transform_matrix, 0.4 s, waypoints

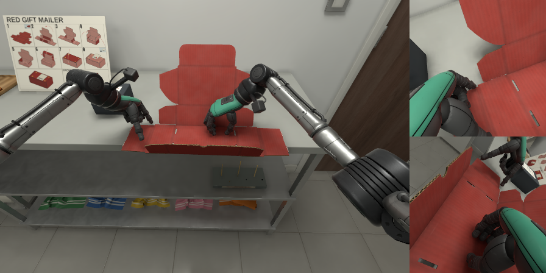R 596 -52 897, 2 0 -100, 11 99 0, 28, tips 14 25 124, 21 67 125, 4 70 125, -13 70 122, -27 73 109. L 593 191 917, -21 -37 -91, -97 1 23, 69, tips 15 12 123, 15 -101 125, 6 -43 75, -10 -40 66, -21 -39 60. Base. Head 0 38. Camera 127 0 1323, 72 0 -69, 0 -100 0
right matrix: -0.994 0.108 0.019 0.596 0.108 0.994 -0.002 -0.052 -0.019 0.000 -1.000 0.897; gripper: 0.028; thumb: 0.014 0.025 0.124; index: 0.021 0.067 0.125; middle: 0.004 0.070 0.125; ring: -0.013 0.070 0.122; little: -0.027 0.073 0.109
left matrix: 0.078 -0.974 -0.213 0.593 -0.931 0.006 -0.366 0.191 0.357 0.227 -0.906 0.917; gripper: 0.069; thumb: 0.015 0.012 0.123; index: 0.015 -0.101 0.125; middle: 0.006 -0.043 0.075; ring: -0.010 -0.040 0.066; little: -0.021 -0.039 0.060
base: 0.000 0.000 0.000
head: 0.000 0.665

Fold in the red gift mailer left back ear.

right matrix: -0.994 0.110 0.009 0.596 0.110 0.994 0.005 -0.053 -0.008 0.006 -1.000 0.881; gripper: 0.030; thumb: 0.015 0.024 0.125; index: 0.021 0.069 0.125; middle: 0.004 0.070 0.126
left matrix: 0.111 -0.968 -0.226 0.601 -0.905 -0.004 -0.426 0.191 0.411 0.251 -0.876 0.918; gripper: 0.070; index: 0.016 -0.105 0.124; ring: -0.010 -0.040 0.067
